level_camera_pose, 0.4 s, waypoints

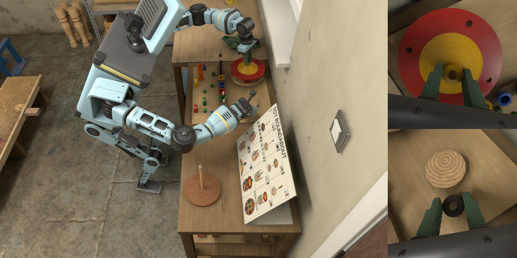R 203 1145 1016, 24 76 60, 92 1 -38, 33. L 231 1064 1301, 13 99 -11, -61 -1 -79, 29. Base. Camera 1190, -5 78 62, 100 6 0
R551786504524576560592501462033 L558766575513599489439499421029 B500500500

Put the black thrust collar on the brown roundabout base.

R540768485524576560593501462000 L558764574513599489439499421000
